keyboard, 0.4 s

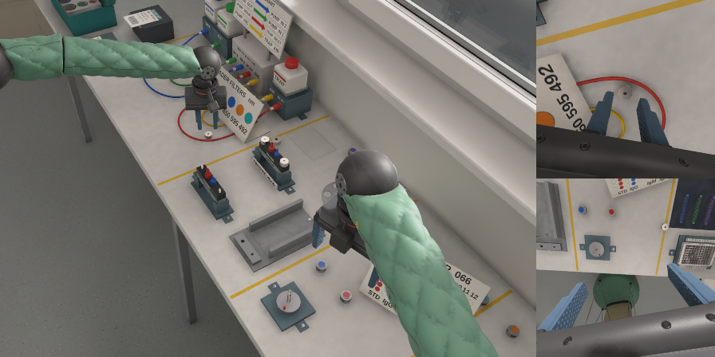R 166 777 521, 0 100 0, 75 0 -66, 110. L -131 1024 1135, 0 100 0, -100 0 -10, 33. Camera 1072, 3 74 67, 100 -4 0

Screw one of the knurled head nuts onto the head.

R> s1 L> d1 f10
